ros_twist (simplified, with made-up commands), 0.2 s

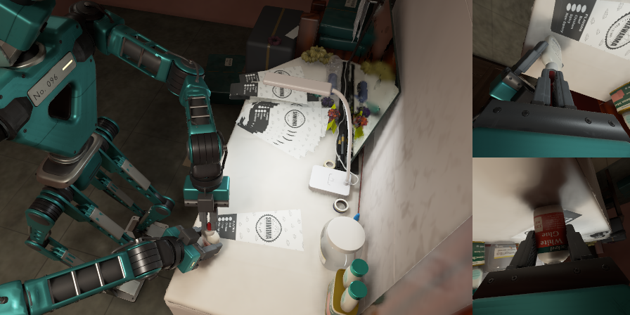R 497 -145 805, 37 64 -67, -87 50 0, 50. L 501 -135 880, 7 -27 -96, 97 26 0, 11. Camera 668 -468 1588, -18 59 -78, 96 29 0

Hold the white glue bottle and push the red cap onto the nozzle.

right_twist: {linear: {x: 0.000, y: 0.000, z: 0.000}, angular: {x: 0.00, y: 0.00, z: 0.00}}
right_gripper: {position: 0.040}
left_twist: {linear: {x: 0.003, y: 0.002, z: -0.006}, angular: {x: 0.00, y: 0.00, z: 0.00}}
left_gripper: {position: 0.000}
